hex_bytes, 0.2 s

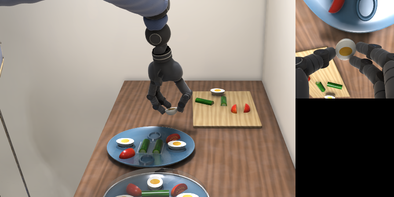R 60 588 1434, 15 97 19, -92 7 39, 30, tips 0 -28 177, 15 30 178, -15 20 178. Base. Camera 1529, -1 36 93, 100 3 0

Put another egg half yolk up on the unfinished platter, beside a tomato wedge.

A1E8EE7EF62A72A693E55800800800800800800800800800800800800
